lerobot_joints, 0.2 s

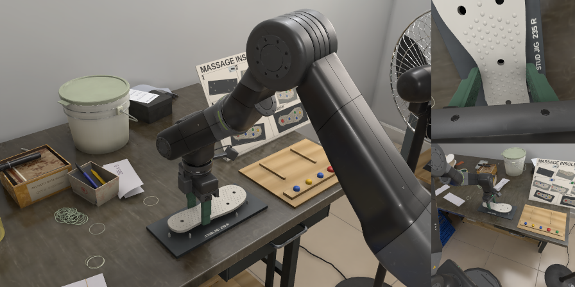R joints -26 55 72 0 53 106, 613 195 794, 0 0 -100, -99 -16 0, 58. Torso joints 405. Base. Camera -169 473 1473, 80 -33 -51, -38 -93 0
{"j1.pos": -25.7, "j2.pos": 54.8, "j3.pos": 71.9, "j4.pos": 0.3, "j5.pos": 53.3, "j6.pos": 106.4, "grip.pos": 52, "t1.pos": 404.7, "forward.pos": 0.0, "left.pos": 0.0, "turn_left.pos": 0.0}

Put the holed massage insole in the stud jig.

{"j1.pos": -25.8, "j2.pos": 54.9, "j3.pos": 71.9, "j4.pos": -0.1, "j5.pos": 53.3, "j6.pos": 106.9, "grip.pos": 44, "t1.pos": 404.7, "forward.pos": 0.0, "left.pos": -0.1, "turn_left.pos": 0.0}
